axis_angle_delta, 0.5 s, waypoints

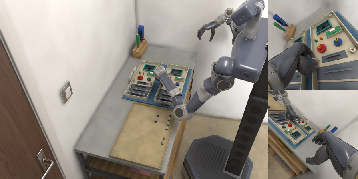R 353 -386 231, 11 22 -97, 84 50 21, 66, tips 14 6 125, 21 87 126, 4 87 125, -12 88 122, -28 89 109. L 506 13 38, 2 -5 -100, -45 89 -5, 1, tips 18 -35 107, 19 -56 108, 7 -45 64, -10 -43 57, -21 -41 52. Base. Camera -84 1281 1228, 41 -63 -66, -86 -51 -5

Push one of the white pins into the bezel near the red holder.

right position: 0.0 0.1 0.0; gripper: 6.6; thumb: 0.1 0.0 0.0; index: 0.0 0.0 0.0; middle: 0.0 0.0 0.0; ring: 0.0 0.1 0.0; little: 0.1 0.1 0.0
left position: 0.0 0.0 -0.8; gripper: 0.1; thumb: 0.5 -2.9 -2.2; index: 0.7 2.6 -2.4; middle: 0.0 0.0 -0.1; ring: 0.0 -0.1 -0.1; little: 0.0 -0.1 -0.1
base: 0.0 0.0 0.0
